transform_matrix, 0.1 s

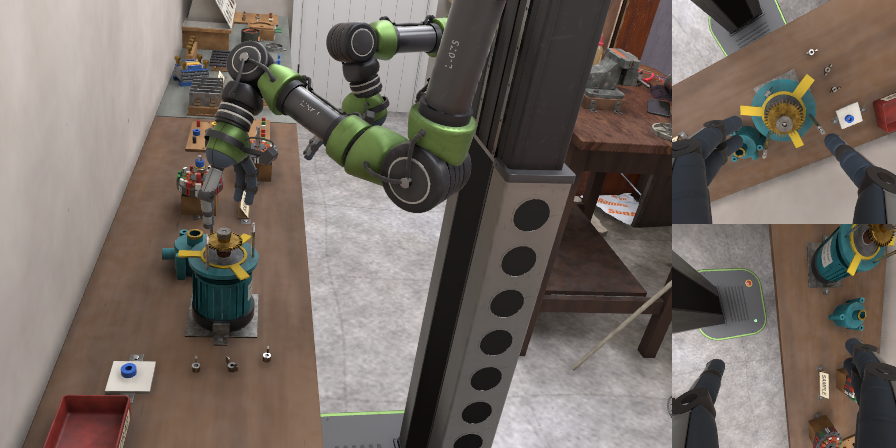R 152 -163 1040, 28 11 -95, 96 -4 28, 126, tips 0 -75 146, 12 74 147, -12 74 147. L 383 19 1037, 2 2 -100, 55 83 2, 89, tips 0 54 146, 12 -53 147, -12 -52 147. Base. Camera 388 1026 1607, -17 -85 -51, -99 14 9
right matrix: 0.011 0.959 0.284 0.152 0.993 -0.044 0.111 -0.163 0.119 0.281 -0.952 1.040; gripper: 0.126; thumb: 0.000 -0.075 0.146; index: 0.012 0.074 0.147; middle: -0.012 0.074 0.147
left matrix: -0.834 0.551 0.016 0.383 0.551 0.834 0.018 0.019 -0.003 0.024 -1.000 1.037; gripper: 0.089; thumb: 0.000 0.054 0.146; index: 0.012 -0.053 0.147; middle: -0.012 -0.052 0.147
base: 0.000 0.000 0.000

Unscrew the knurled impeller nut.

right matrix: 0.011 0.959 0.284 0.152 0.993 -0.044 0.110 -0.163 0.118 0.281 -0.952 1.040
left matrix: -0.744 0.668 0.034 0.378 0.669 0.743 0.023 0.018 -0.010 0.040 -0.999 1.037; gripper: 0.090; thumb: 0.000 0.054 0.145; middle: -0.012 -0.053 0.147
